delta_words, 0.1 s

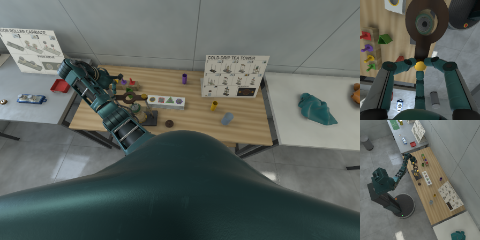R -364 591 430, 0 100 -1, -37 -1 -93, 22, tips 0 -18 153, 17 10 152, -18 10 152. Base. Camera 883, 0 90 43, 100 0 0

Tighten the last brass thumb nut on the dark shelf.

R up 1 cw 23 tipright 1 close 14t500511496i488493494m513492494 B500500500
